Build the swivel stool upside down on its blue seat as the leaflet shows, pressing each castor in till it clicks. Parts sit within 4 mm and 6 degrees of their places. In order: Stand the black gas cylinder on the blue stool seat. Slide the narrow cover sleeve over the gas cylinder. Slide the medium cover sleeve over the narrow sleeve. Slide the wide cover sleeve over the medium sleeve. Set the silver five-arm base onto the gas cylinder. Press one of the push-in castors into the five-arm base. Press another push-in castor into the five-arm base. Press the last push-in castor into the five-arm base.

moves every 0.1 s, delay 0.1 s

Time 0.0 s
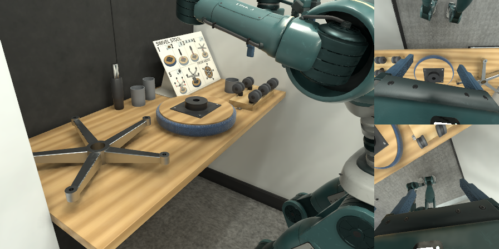C527 R606548525500600499576500565110e679485508 L558553473499600500424499435110e504512424

hold
B504500500
B515500500
B528500500
B541500500
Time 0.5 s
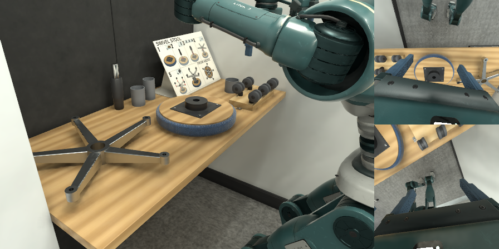C527 R604547528500600500576500565110e677485510 L555553476499600500424499435110e502512426

B551500500
B557500500
B559500500
B558500500
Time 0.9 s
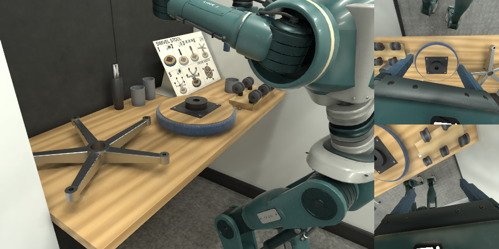C527 R589548546500600499576500565110e664485526 L540553494499600500424499435110e488512442

B552500500
B544500500
B533499501
B519499501
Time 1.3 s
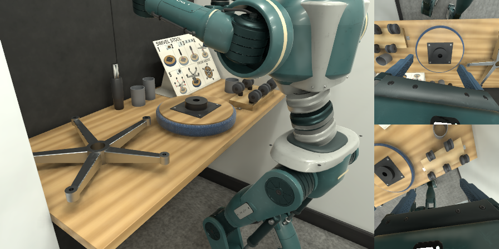C527 R575548562501600499576500565110e648485544 L526553509499600499424499435110e473512460

hold
hold
hold
hold
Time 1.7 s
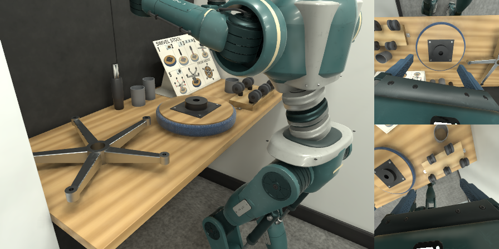C527 R572548565500600499576500565110e645485548 L524553512499600500424499434110e470513463

hold
hold
hold
R507500491 L495502501503500500464
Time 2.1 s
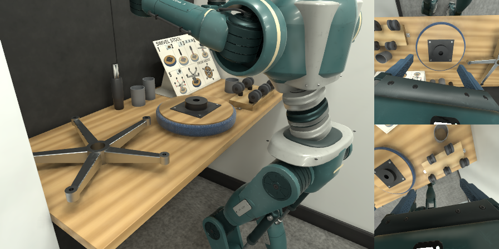C527 R572548565500600499576500565110e645485548 L524553513499600500424499434110e470512463

R515500482 L487505503508501500500
R524499472 L477509506514501500500
R529499465 L466512509520502500500
R525500469 L456515511526502499500
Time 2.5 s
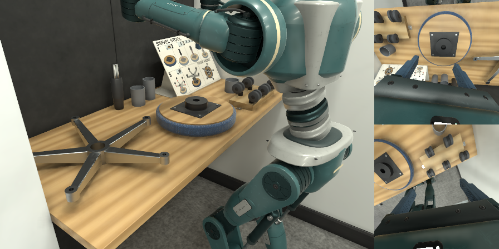C527 R581548556500600500576500565110e653487546 L516556515499599516424510436081e465515457

R518500478 L451516512530502499500
R509501488 L449516512531503500500
L449515512531503500500
L449514511531502499500
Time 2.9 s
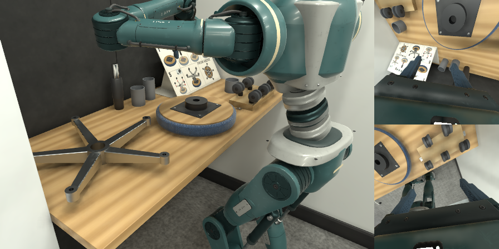C527 R587548548500600500576500565110e662493543 L494563520502582557421536450074e454529431

L449513510531502500500
L449512509532502500500
L449512509531502500500e508514463
L449515508527501503500
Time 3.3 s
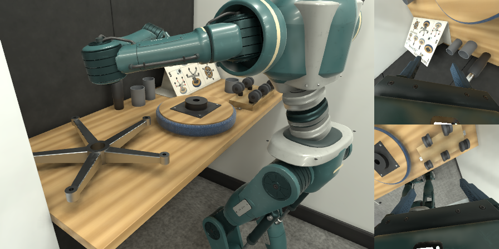C527 R587548548500600500576500565110e662493543 L472570524505547588420554476074e455542404

L449519508523500506500
L450527509514497512500
L452533511505493517500
L455540512498490521500
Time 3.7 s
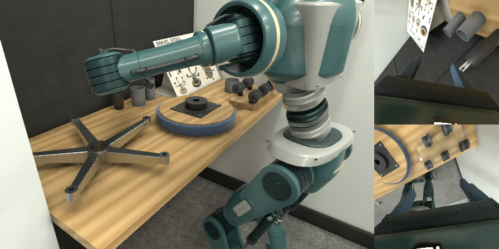C527 R587548548501600500576500565110e662493543 L451580527499521598412546489074e456548400

L456543512493487524500
L459541511491487523500
L464535509492488520500
L474525506495491514500
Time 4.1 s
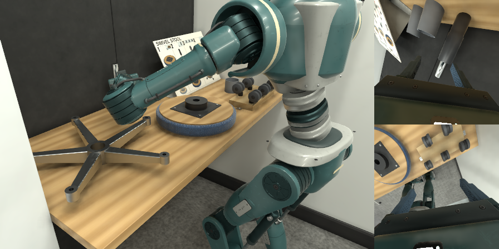C527 R587548548501600500576500565110e662493543 L433597532476526593405511472074e463569408

L485516503497494507500
L493506502499497503500
L498502501
hold
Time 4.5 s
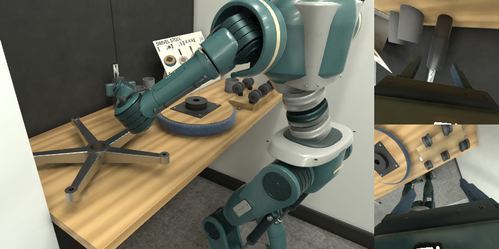C527 R587548548501600500576500565110e662493543 L427603533467526591406500466074e467577413

hold
L499504505
L497508510499500500500
R500500500 L493511518499500501500
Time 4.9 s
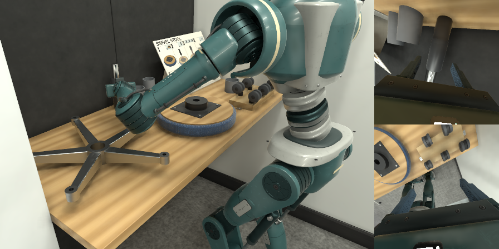C527 R587548548501600500576500565110e662493543 L426605535466527590406500465074e468578414

L490512524
L491512528
L491509527
L492506521
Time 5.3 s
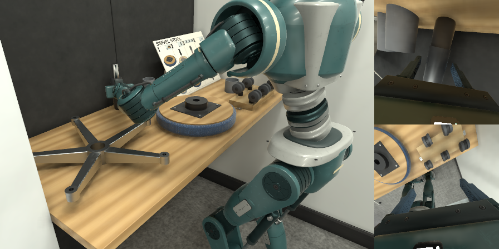C527 R587548548501600500576500565110e662493543 L422610546466527590406499465074e467577427

L495503513
L498501506
hold
hold
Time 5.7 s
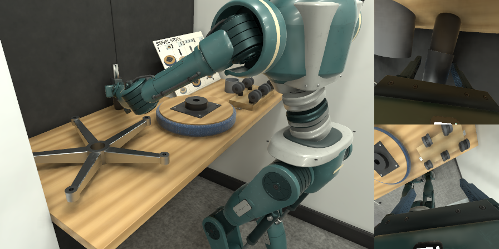C527 R587548548501600500576500565110e662493543 L420611551466527590406499465074e467574435

L500500500500500500464
hold
hold
hold
hold
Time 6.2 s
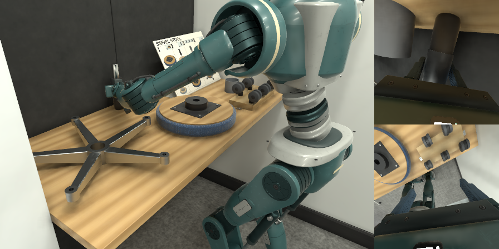C527 R587548548501600500576500565110e662493543 L420611551466527590406499465052e467574435

hold
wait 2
L500496500
L500490500
L501480499500500499500
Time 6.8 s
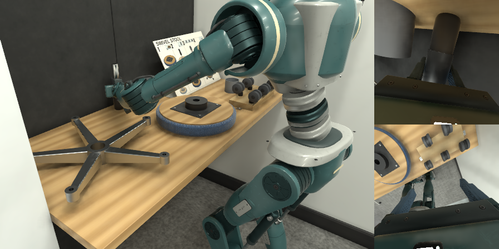C527 R587548548501600499576500565110e662493543 L420611551466527590406499465049e467574435

L502470499500500498500
L507468498497500494500
L512472496494500489500
L518481493490500483500e483465493
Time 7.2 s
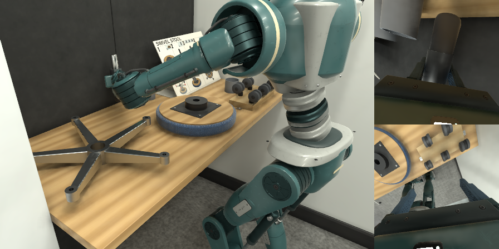C527 R587548548501600499576500565110e662493543 L422601550467531589406503465049e463568431

L524489490487500478500e486466496
L529492489486500475500e489470499
L530493488485500474500
L531492488485500474500
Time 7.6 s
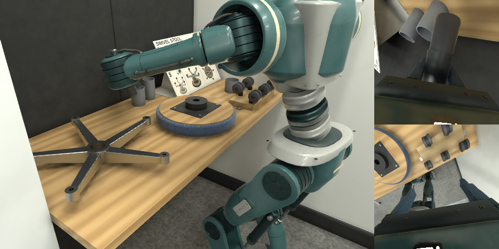C527 R587548548501600500576500565110e662493543 L433596545483559579413529460049e457554429

L532491488485500473500
L533490489485501473500
L533489489485501473500
L533489489485500473500
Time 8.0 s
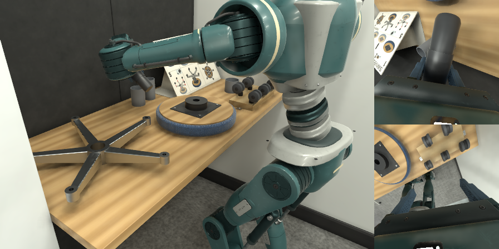C527 R587548548501600499576500565110e662493543 L447593540512577563430551450049e456549431

L533488488484500473500
L534487488484500473500
L536486488485500473500
L538485487485500473500
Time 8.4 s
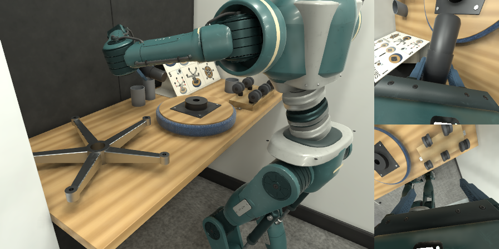C527 R587548548501600499576500565110e662493543 L462589534544579544454561436049e457547437

L540483486484499472500
L542481486484500472500
L543480486485500472500
L544479486485500472500e502509501
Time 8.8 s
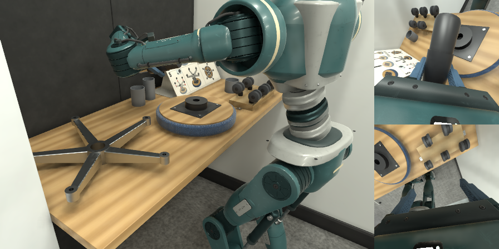C527 R587548548501600499576500565110e662493543 L480582529573562527480558421049e458549441

L543478486484501473500
L542478487484500473500
L541479487485500472500
L536484488485500472500
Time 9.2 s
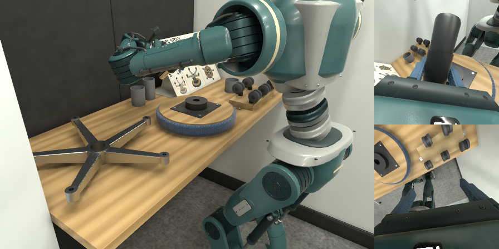C527 R587548548501600499576500565110e662493543 L499574523593532517502541409049e459554440

L531490490484500472500
L526498492485500473500
L520504494486500475500e511525494
L514507495488500479500e510521495
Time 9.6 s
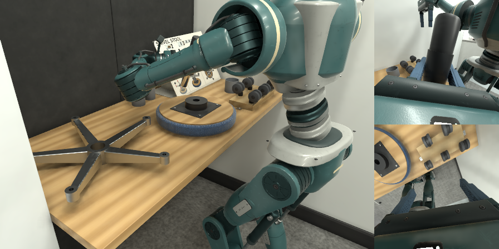C527 R587548548501600499576500565110e662493543 L512571519599495514515515402049e463565437

L510507497491500484500e509517496
L506505498494500490500e506511498
L503503499497500495500
L501501500
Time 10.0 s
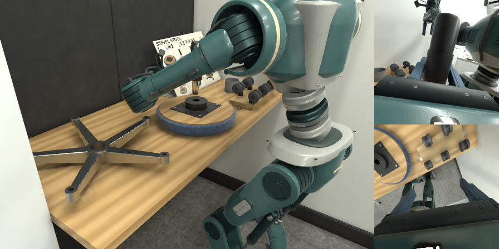C527 R587548548501600499576500565110e662493543 L516574518596475516516500401049e467573435

L501500500
hold
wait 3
L501498499
hold
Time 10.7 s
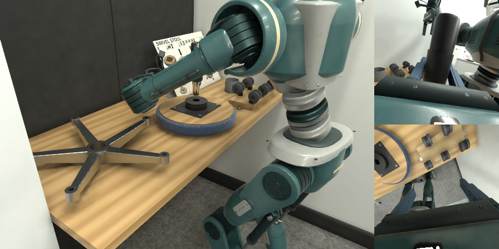C527 R587548548501600499576500565110e662493543 L516574518595475516516499401049e467574435

hold
hold
L501501499
L501503499
L501505498
